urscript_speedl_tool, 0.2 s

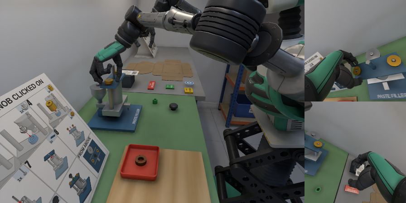R -34 152 868, -1 100 0, -96 -1 27, 42, tips 15 18 124, 24 76 126, 6 75 125, -10 40 66, -21 39 60. L -149 228 612, 0 100 1, 99 0 16, 43, tips 15 -18 125, 24 -76 125, 6 -76 125, -10 -40 66, -22 -39 59. Base. Camera 422, 1 46 89, 100 -2 0

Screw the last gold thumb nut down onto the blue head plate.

speedl(in_tool([0.000, 0.000, 0.000, 0.00, 0.00, 0.00]), a=5) # right
rq_move(142) # right
set_thumb([0.000, 0.000, 0.000]) # right
set_index([0.000, 0.000, 0.000]) # right
set_middle([0.000, 0.000, 0.000]) # right
set_ring([0.000, 0.000, 0.000]) # right
set_little([0.000, 0.000, 0.000]) # right
speedl(in_tool([-0.001, 0.001, 0.003, -0.01, -0.01, -1.97]), a=5) # left
rq_move(141) # left
set_thumb([0.000, 0.000, 0.000]) # left
set_index([0.000, 0.000, 0.000]) # left
set_middle([0.000, 0.000, 0.000]) # left
set_ring([0.000, 0.000, 0.000]) # left
set_little([0.000, 0.000, 0.000]) # left
set_base([0.000, 0.000, 0.00])
